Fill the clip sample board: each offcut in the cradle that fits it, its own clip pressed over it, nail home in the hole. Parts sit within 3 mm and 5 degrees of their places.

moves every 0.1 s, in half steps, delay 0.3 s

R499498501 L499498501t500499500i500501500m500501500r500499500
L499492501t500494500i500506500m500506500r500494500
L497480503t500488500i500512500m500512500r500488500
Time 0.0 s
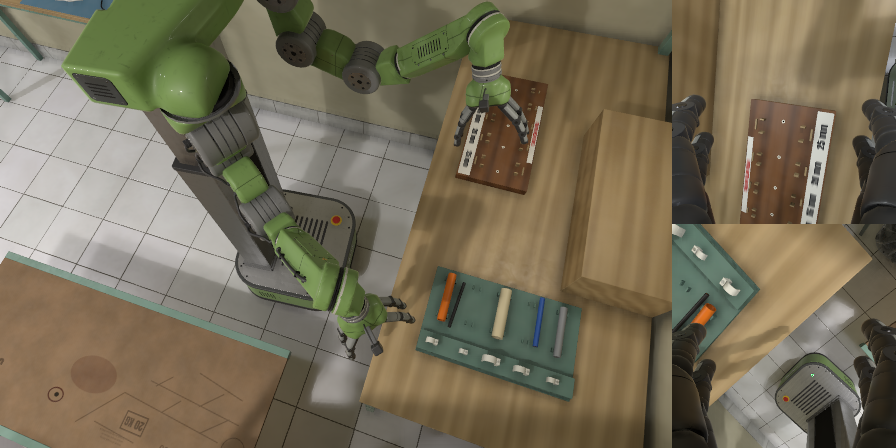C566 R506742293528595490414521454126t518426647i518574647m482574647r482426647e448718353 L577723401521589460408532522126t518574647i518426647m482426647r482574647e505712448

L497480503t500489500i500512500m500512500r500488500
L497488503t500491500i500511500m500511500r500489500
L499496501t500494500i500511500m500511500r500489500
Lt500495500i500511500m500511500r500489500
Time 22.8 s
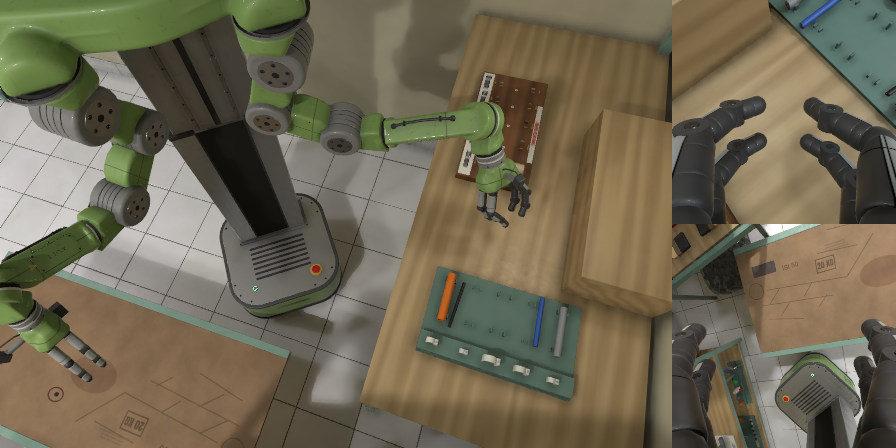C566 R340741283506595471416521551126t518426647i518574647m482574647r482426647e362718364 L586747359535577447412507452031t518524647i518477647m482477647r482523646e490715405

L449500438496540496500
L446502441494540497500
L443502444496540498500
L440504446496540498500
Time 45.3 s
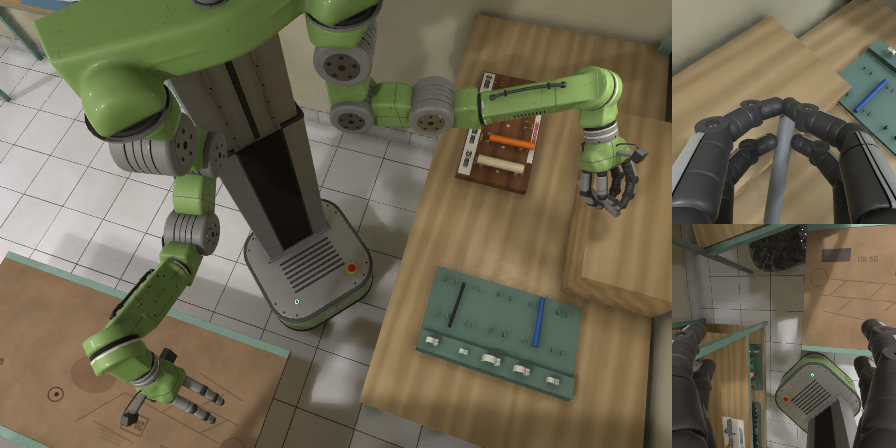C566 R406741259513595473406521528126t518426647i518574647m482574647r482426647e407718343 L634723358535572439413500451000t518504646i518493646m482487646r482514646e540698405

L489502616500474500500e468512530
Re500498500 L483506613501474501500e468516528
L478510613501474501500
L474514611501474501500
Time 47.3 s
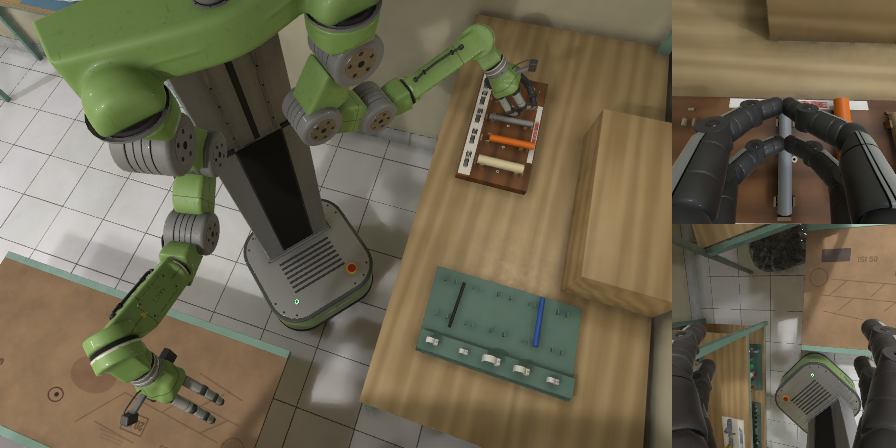C566 R406741259513595473406521528126t518426647i518574647m482574647r482426647e407718343 L614752443565572477467500406000t518504646i518493646m482494643r482507644e507715419

Lt500504500i500501499m500496501r500504501
Lt500514501i500490501m500487503r500512503
Lt500517501i500486501m500485503r500514503
hold
hold
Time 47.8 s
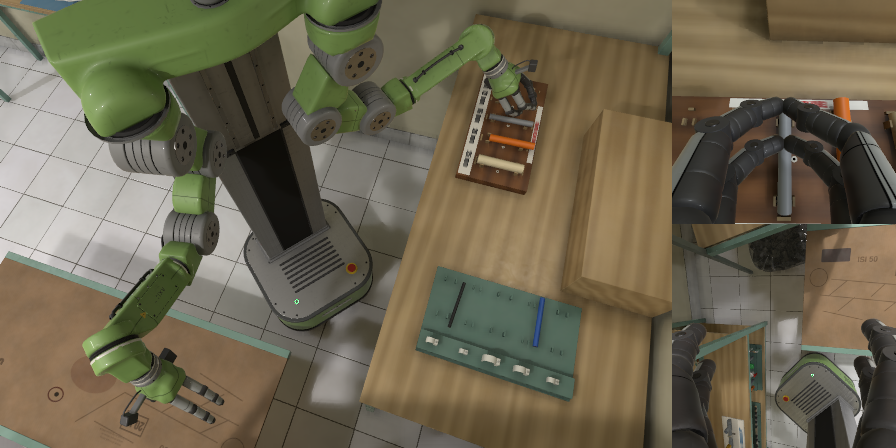C566 R406741259513595473406521528126t518426647i518574647m482574647r482426647e407718343 L613751443565572477467500406000t518506646i518493646m482493644r482508644e507715419

hold
hold
L494508503
L484526504
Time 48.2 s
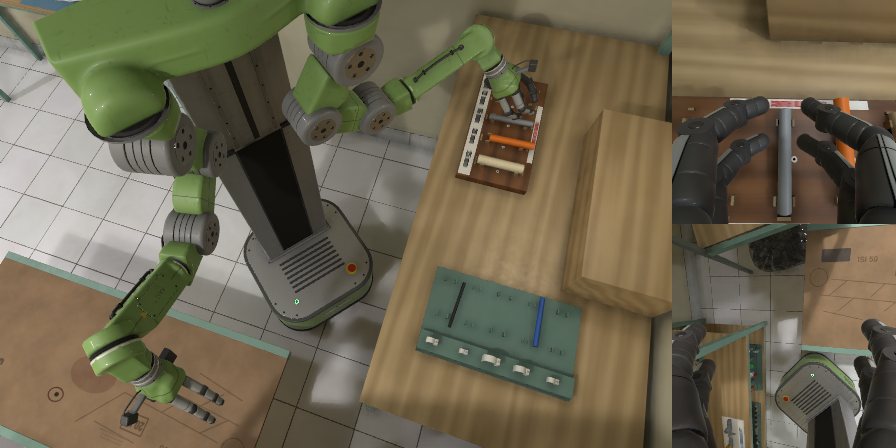C566 R406741259513595473406521528126t518426647i518574647m482574647r482426647e407718343 L613751443565572477467500406026t518522647i518479647m482479647r482521647e507715419

L482540504
L486548503
L491542503
L496532501
L499518501
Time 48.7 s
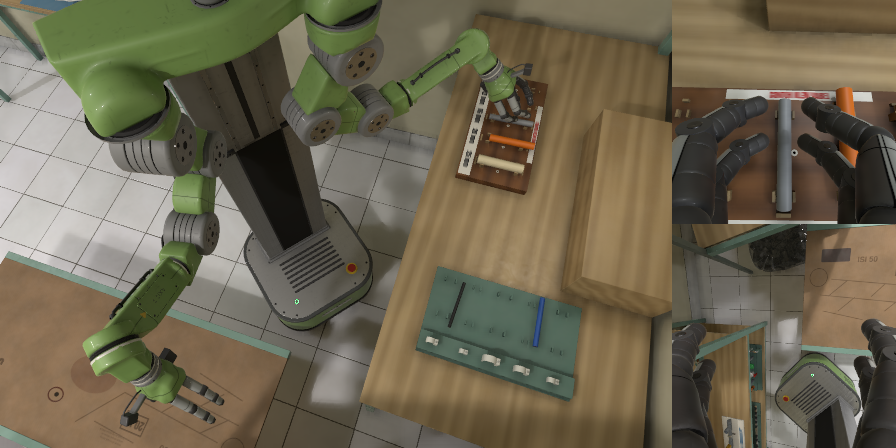C566 R406741259513595473406521528126t518426647i518574647m482574647r482426647e407718343 L611756444565572477467500406027t518522647i518479647m482479647r482521647e505717418

Le496520498
Le496518498
hold
hold
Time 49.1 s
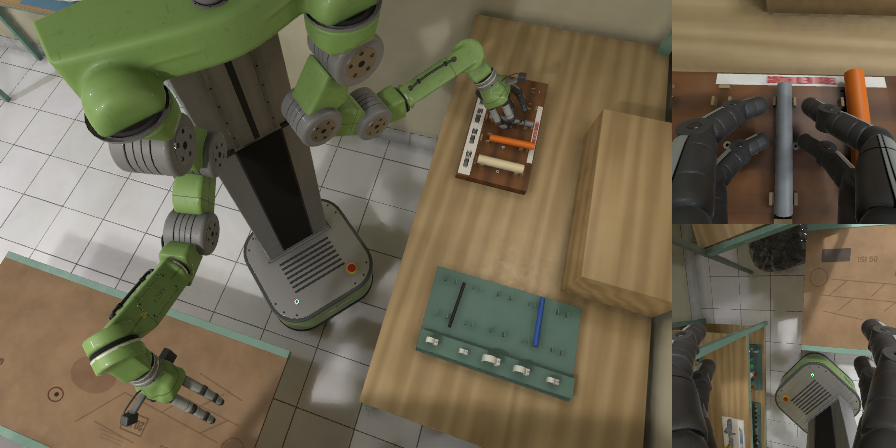C566 R406741259513595473406521528126t518426647i518574647m482574647r482426647e407718343 L610763444565572477467500406027t518522647i518479647m482479647r482521647e504719418

hold
hold
hold
L501498501
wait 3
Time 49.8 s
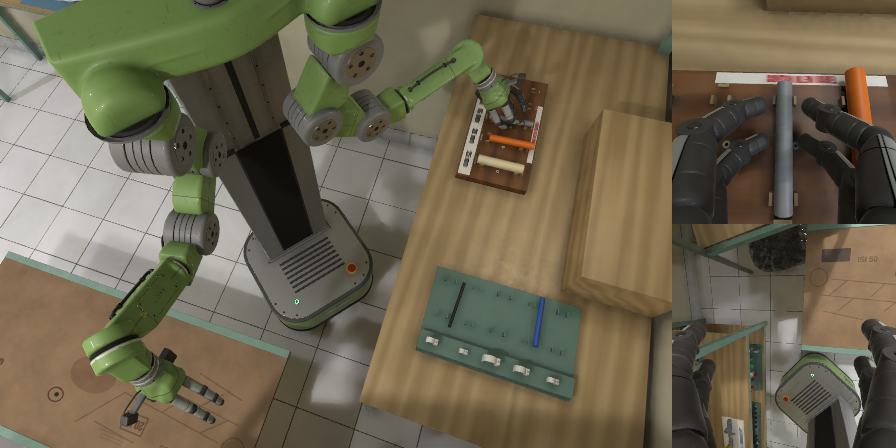C566 R406741259513595473406521528126t518426647i518574647m482574647r482426647e407718343 L610763444565572477467500406027t518522647i518479647m482479647r482521647e504720418

L499500501t500494500i500506500m500505500r500494500
hold
Lm500505500r500494500
Lt500494500i500506500m500505500r500494500
Lt500495500i500506500m500505500r500494500
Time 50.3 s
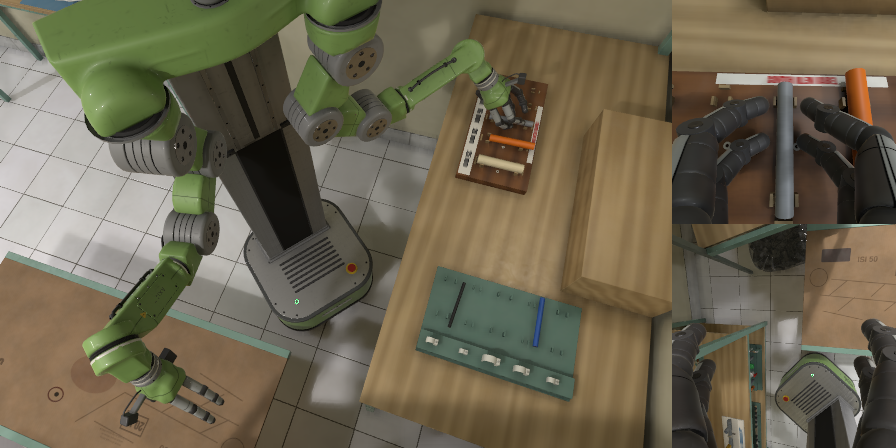C566 R406741259513595473406521528126t518426647i518574647m482574647r482426647e407718343 L611763444565572477467500406022t518519647i518481647m482481647r482519647e504720418

Lt500495500i500506500m500505500r500499500
Lt500494500i500506500m500500499r500499499
Lt500495500i500506500
Lt500495500i500506500
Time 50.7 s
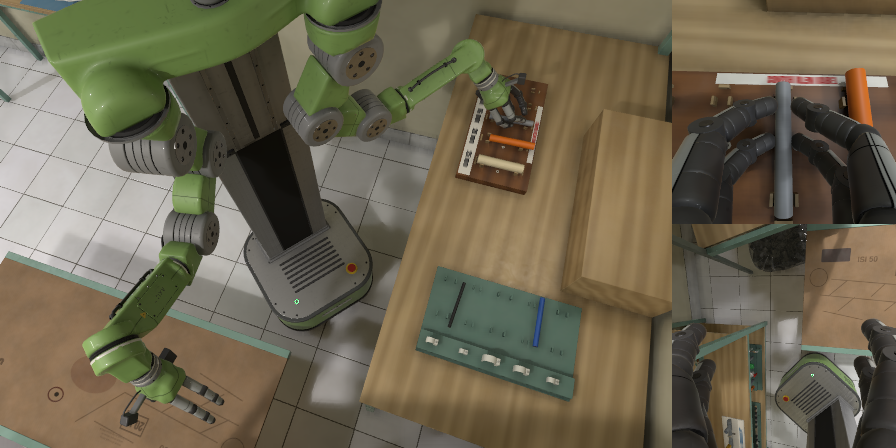C566 R406741259513595473406521528126t518426647i518574647m482574647r482426647e407718343 L611763444565572477467500406008t518512647i518488647m482485647r482514648e504720418

Lt500498499i500504498m500506499r500494498
Lt500496497i500507496m500511497r500489496
L496498501i500506496m500509497r500490496
L494500503t500498499i500503498m500506498r500493498
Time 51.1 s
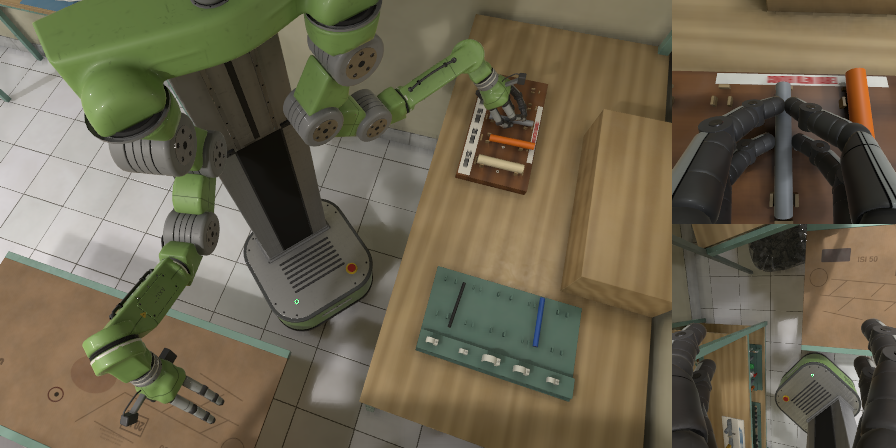C566 R406741259513595473406521528126t518426647i518574647m482574647r482426647e407718343 L611763444565572477467500406000t518507647i518493648m482485646r482515647e504720418

L493500501
L496500501
L496502501t500498499
L499504501
